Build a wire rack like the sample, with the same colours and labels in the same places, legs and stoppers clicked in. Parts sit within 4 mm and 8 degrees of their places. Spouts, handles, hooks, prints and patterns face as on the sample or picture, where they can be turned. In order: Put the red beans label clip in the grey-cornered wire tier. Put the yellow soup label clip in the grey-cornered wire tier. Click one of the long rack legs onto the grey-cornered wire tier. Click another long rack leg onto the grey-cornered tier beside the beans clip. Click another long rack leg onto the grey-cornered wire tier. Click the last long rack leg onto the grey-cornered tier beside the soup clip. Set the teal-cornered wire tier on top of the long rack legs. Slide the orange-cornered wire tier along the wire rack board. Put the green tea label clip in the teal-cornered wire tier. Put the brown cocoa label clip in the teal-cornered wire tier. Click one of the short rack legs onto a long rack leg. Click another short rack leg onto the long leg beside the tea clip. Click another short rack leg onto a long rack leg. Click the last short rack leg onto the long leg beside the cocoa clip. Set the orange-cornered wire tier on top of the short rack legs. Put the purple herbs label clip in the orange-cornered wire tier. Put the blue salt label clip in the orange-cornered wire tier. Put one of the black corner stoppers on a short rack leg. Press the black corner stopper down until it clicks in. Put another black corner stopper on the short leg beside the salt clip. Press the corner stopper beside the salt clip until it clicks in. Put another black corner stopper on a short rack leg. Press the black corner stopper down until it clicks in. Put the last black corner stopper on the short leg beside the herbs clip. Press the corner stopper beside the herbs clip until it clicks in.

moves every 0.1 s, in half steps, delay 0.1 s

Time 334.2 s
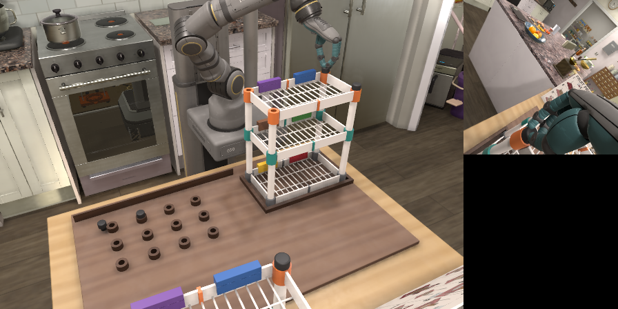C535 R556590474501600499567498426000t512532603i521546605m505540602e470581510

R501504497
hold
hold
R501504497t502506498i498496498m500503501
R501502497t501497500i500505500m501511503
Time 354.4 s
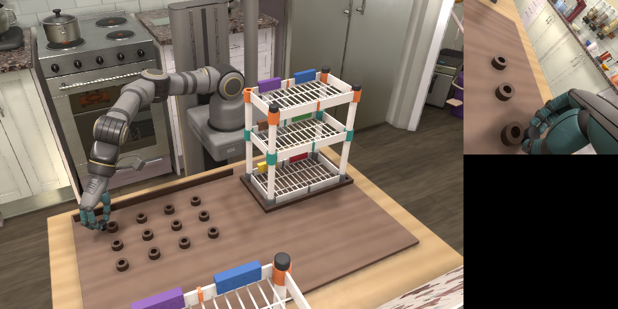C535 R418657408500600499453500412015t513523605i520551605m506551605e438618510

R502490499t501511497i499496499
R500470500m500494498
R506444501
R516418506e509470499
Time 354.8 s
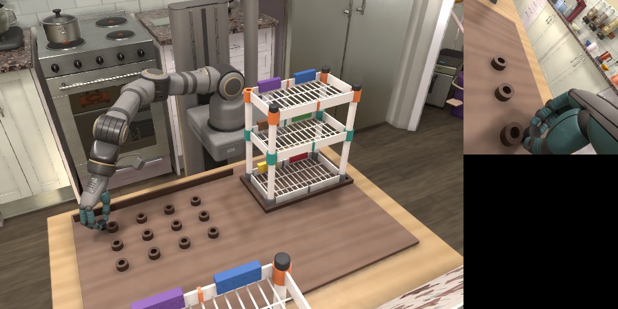C535 R418654408500600499453500412013t513525604i520552605m505551605e439616510

R536404515500498500500
R560398528500494500500
R581402539501490502500
R597406545503484501500e499450539
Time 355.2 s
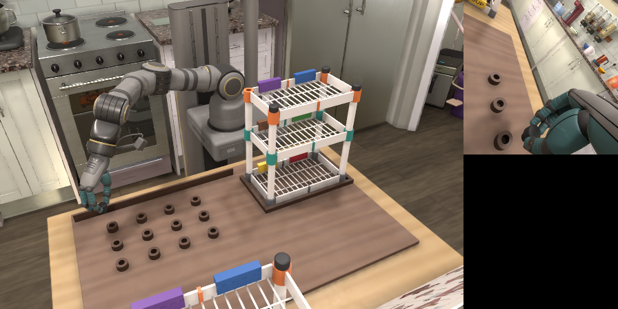C535 R424640411500600499454499411013t513525604i520552605m505551605e439609513

R604410548503480501500t500511497i499494498e499456539
R606414549502476499500t500513496m500493497e501462535
R606416549500474500500t501514496i499493498m500492497e503464534
R606416549500472500500e507466526
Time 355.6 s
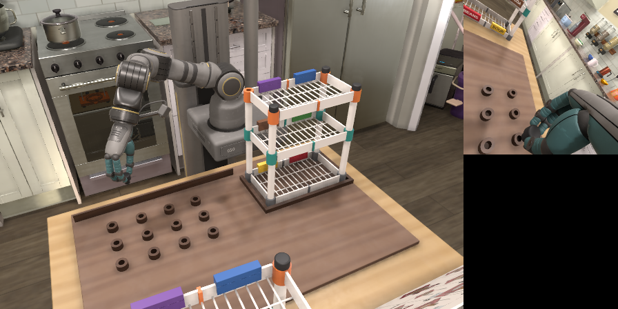C535 R440625419500600500464500407013t513525604i520551605m506550605e439602519

R608416548502470499500e510468520
R606414549502468499500e514468515
R608414548502466499500e517468508
R606414549502466499500e519470504
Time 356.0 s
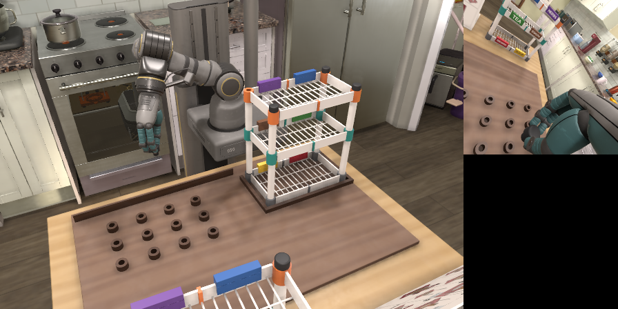C535 R457611427500600500480500402013t513525604i520551605m506550606e441596522

R606414549502468499500e523470499
R606414549500468500500e527468495
R606414549500470500500e532466491
R606416549500472500500t500512496i499495498m499493497e536464489
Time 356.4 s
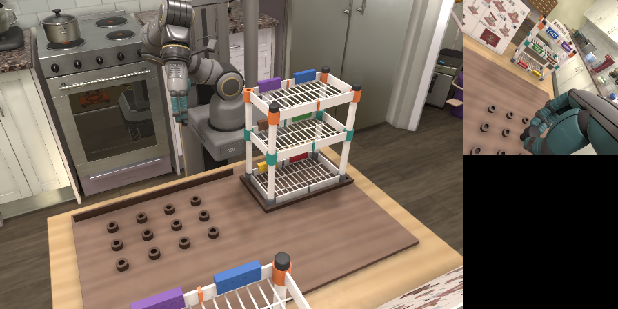C535 R474598435500600500498500400013t513525604i520551605m506550606e445591522

R609422549502476499500t500511497m499494497e540464489
R613430552502478499500t500510497i500496498e543464489
R615450550502484499500i500496499e541468493
R609474549500488500500
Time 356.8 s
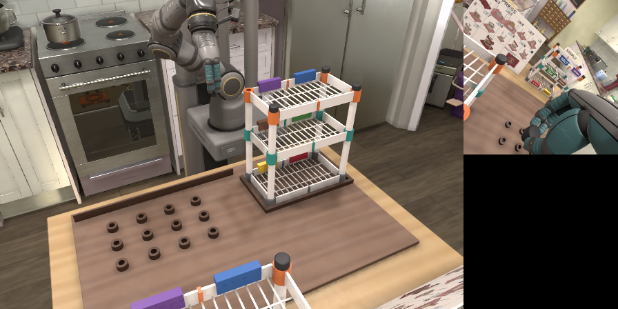C535 R492585443500600500512500401013t513525604i520551605m505550605e452585520

R589504540t500511497
R562526527
R536534515t501512496i499495498
Rt501514496i499494498m500493497
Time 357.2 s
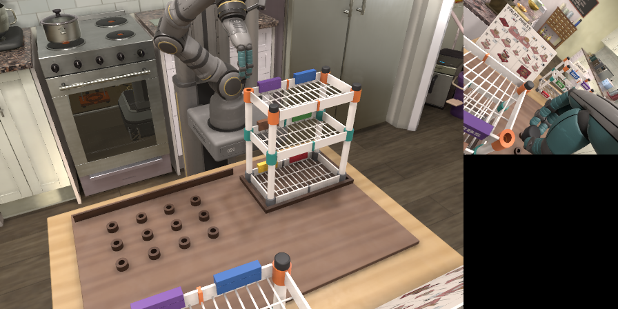C535 R505584450499600500516500401013t513525604i520551605m505550605e454583521

R506512501t500510498i499496499m500495498
hold
hold
hold
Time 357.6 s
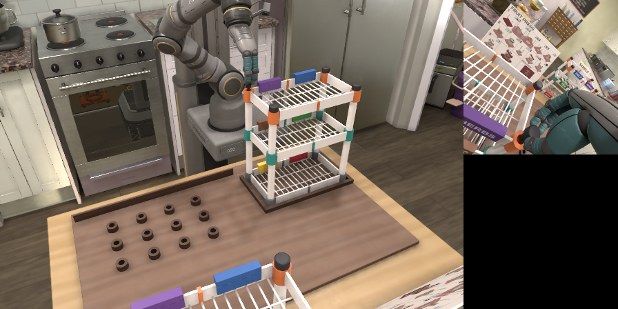C535 R507587451500600500516500401013t512525605i520551605m505550606e453584521

hold
R500502500
R501504502
R501506502
R501508502
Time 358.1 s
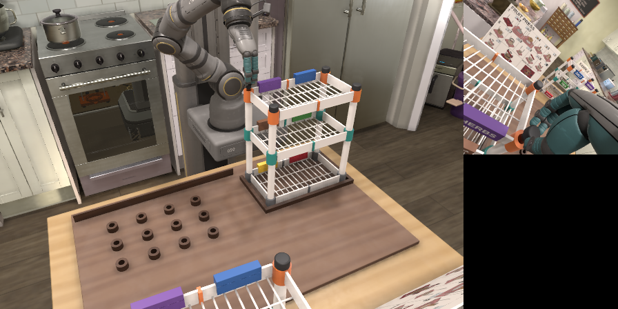C535 R507588451500600500516500401013t512525605i520551605m505550606e453584521

R500508500
R500510500
R499512498
R499514498
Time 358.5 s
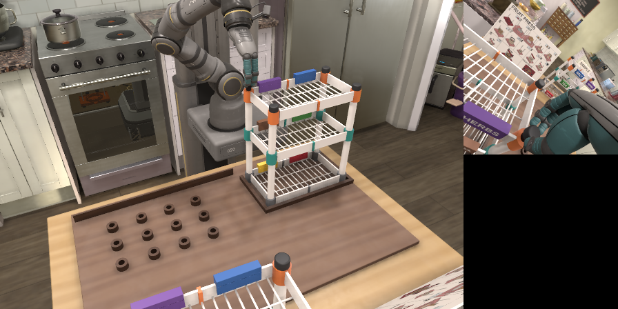C535 R507589451500600500516500401013t512525605i520551605m505550606e452585522

R499514498501500497500
R502514499
R502514499
R502514499500500500500
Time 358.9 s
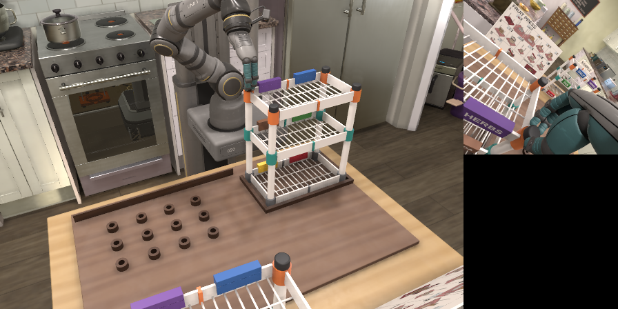C535 R507592451501600500516500401013t512525605i520551605m505550606e451586522

R502500499t501511496i499495498
Rt501512496m500493497
R501498497
hold
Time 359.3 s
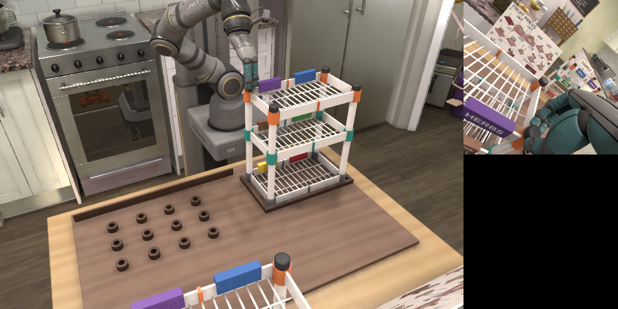C535 R507592451501600500516500401013t512525604i520551605m506551605e451586522

hold
hold
Rm499494498
Rt501506499i500498500m500497499
Rt500499500i500501500m501500500
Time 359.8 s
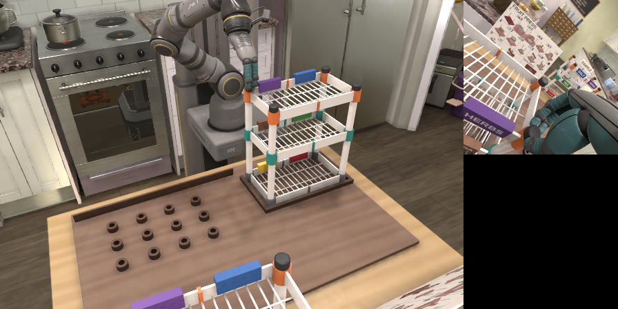C535 R507592451500600500516500401013t512525604i520551605m506551606e451586522

Rm500501500
Rt500499500i500502500m500502500
Rt500498500i500502500m500503500
Rt500497500i500504500m500504500
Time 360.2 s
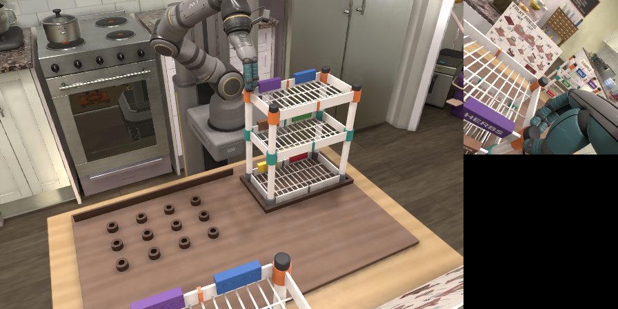C535 R507592451500600500516500401017t512523605i520553605m506552606e451586522

Rt500495500i500505500m500507500
Rt500497500
Ri500503500
Rm499501500
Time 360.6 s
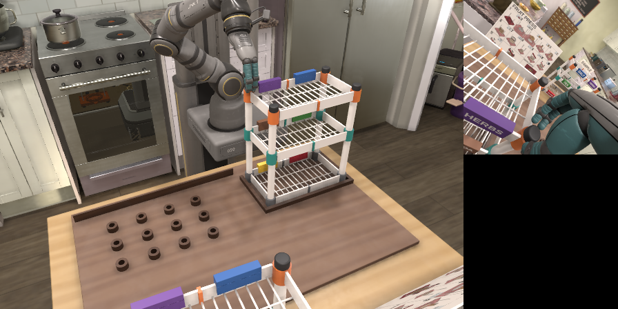C535 R507592451500600500516500401027t512519605i520558605m506559606e451586522

R500494500
R498486501
R498478501
R498476501501500502500
R500480500
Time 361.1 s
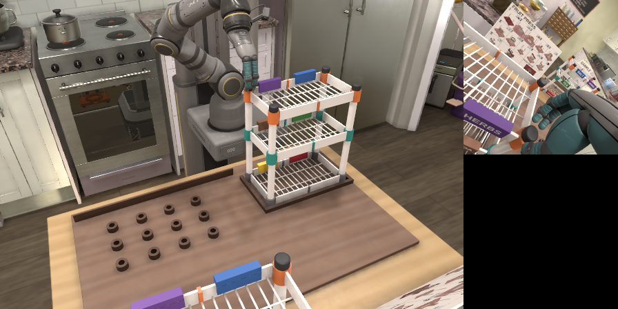C535 R507590451501600500516500401028t512519605i520559605m505560606e452585522

R500486500
R500494500
hold
hold
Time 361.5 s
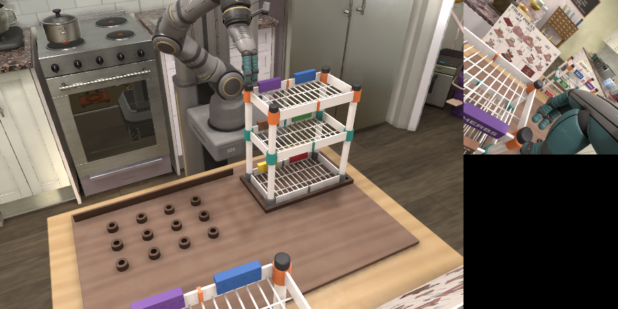C535 R506587452500600500516500401028t512519605i520559605m505560606e453584522

Rt501504500i500497500m500496499
R502502499t501506500i500496500m500494499
Ri500496500
R502504499t500505500i500496500m500495500
Rt500505500i500496500m500496500
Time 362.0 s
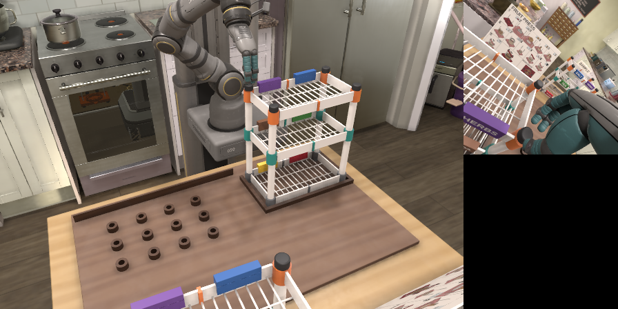C535 R507588452500600500516500401018t513524605i520555605m505554605e453584522

R502504499i500496500m500496500
R502504499t500505500i500496500m500496500
R502506499t500504500i500496500m500496500
R499510498t500501500i500499500m500501500
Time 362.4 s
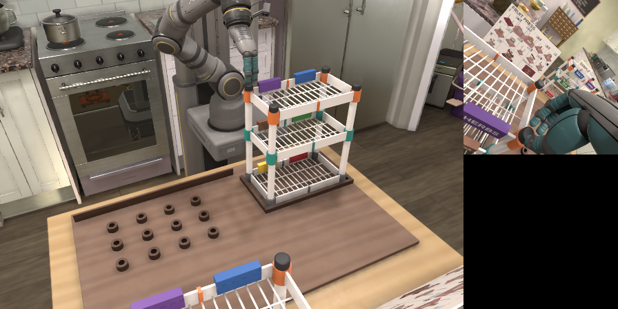C535 R507588452500600500516500401008t513529605i520550605m505549605e452584522

R499512498t500505498i499498499m500498499
R499514498t500501500i500498500m500498500
R502516499t500503499i500499500m500499500
R502520499500500500500t500506498i500498499m500498500
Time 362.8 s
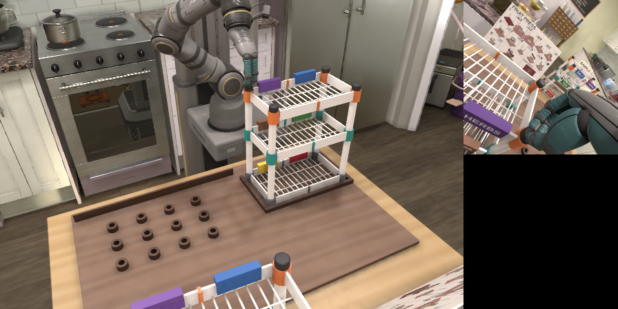C535 R507589452500600500516500401003t513532604i520548605m505547604e452584522

R502524499t500507498i499498499
R501528497t501507498i499497499m500499501
R500532496t501508498i499496499m500500501
R498536494
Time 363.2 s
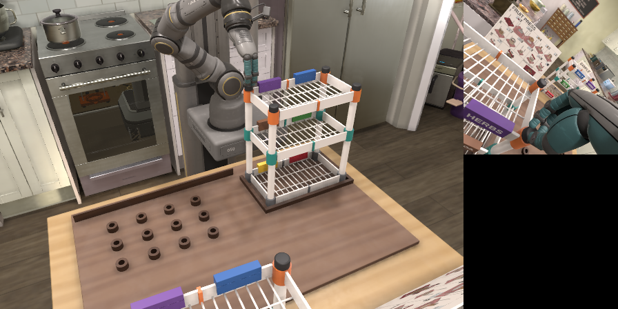C535 R507590452500600499516499401000t512534603i520549605m505544602e451585523

R498538494
R501502494500500500500
R500502493503500501500
hold
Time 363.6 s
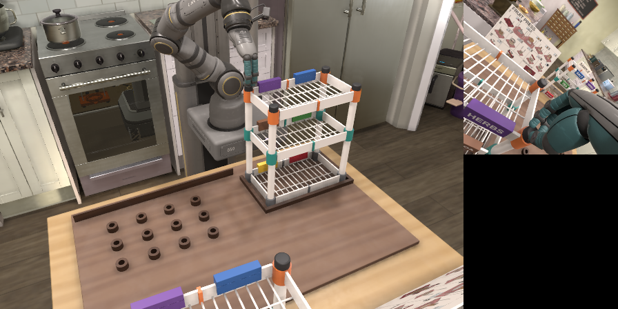C535 R507590452500600499516499401000t512534603i520550605m505544602e451585523

Rt502508497i499495498m500500501
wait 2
R498502497t502507498i499496499m500501501
Rt501497500i500504500m501509502
R498500497t501480501i501514501m501519503
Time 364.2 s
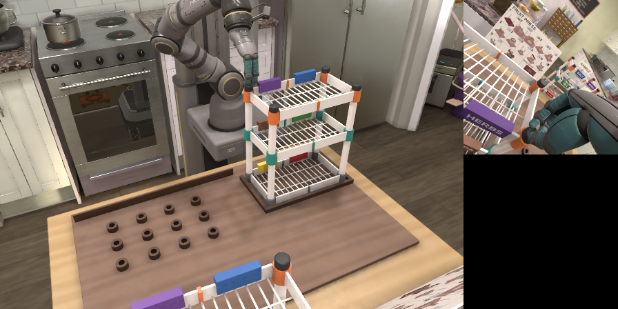C535 R507590452500600499516499401000t512534604i520549605m505544603e452585523

R498498497t501470501i501524501m500529503
R499486498t500472500i500520500m500527502
R499470498i499514499m500517499
R489448498500502500500t500493499m500507499
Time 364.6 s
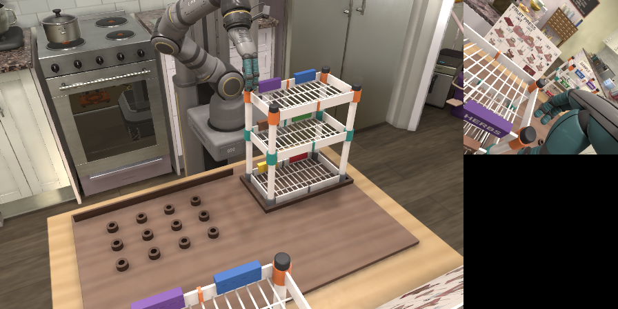C535 R507589452500600500516500401052t513507605i520571606m505572606e452584523

R475434494500506500500t500498500m500502500
R448430488500516500500
R421434484500526500500i500501500
R396450478501534502500e521476522
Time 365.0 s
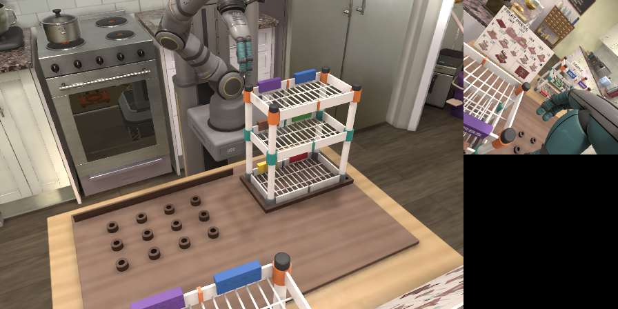C535 R500578450500600500509500400060t513503604i520575605m505576605e457581523

R385466478501538502500
R386490477501536502500
R397512480500530500500
R424530484500520500500
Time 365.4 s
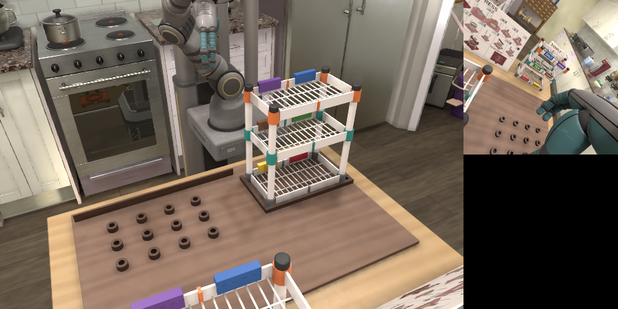C535 R484574447500600500492500400060t513503604i520576605m505576605e458578526

R450538489
R477530493
hold
hold
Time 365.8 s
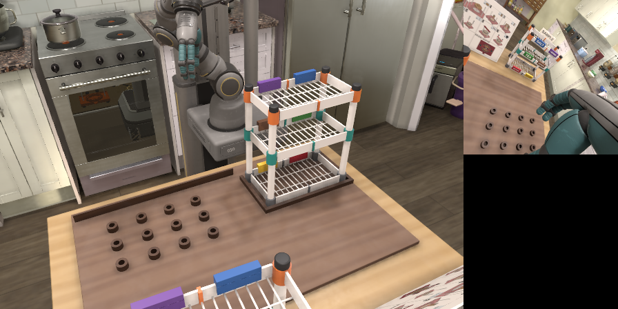C535 R476579445500600500485500401060t513503604i520576605m505576605e453581528

hold
hold
hold
hold
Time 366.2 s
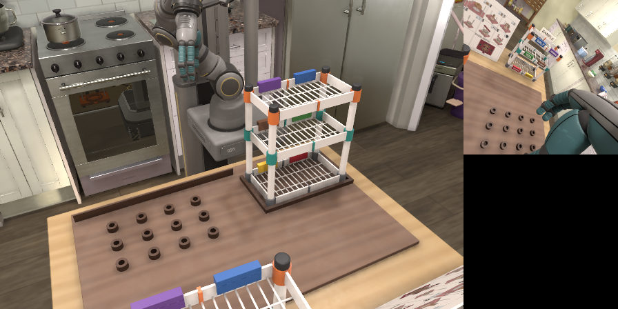C535 R476579445500600500485500401060t513503604i520576605m505576605e453581528

hold
hold
hold
hold
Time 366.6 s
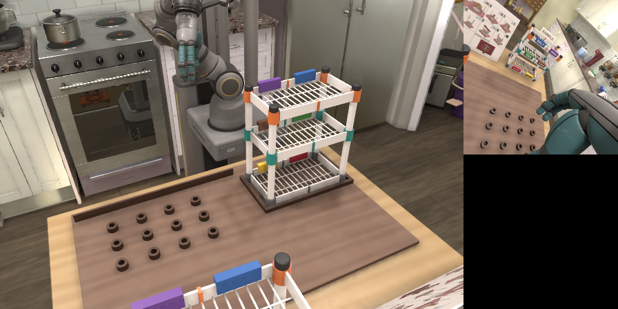C535 R476579445500600500485500401060t513503604i520576605m505576605e453581528

done
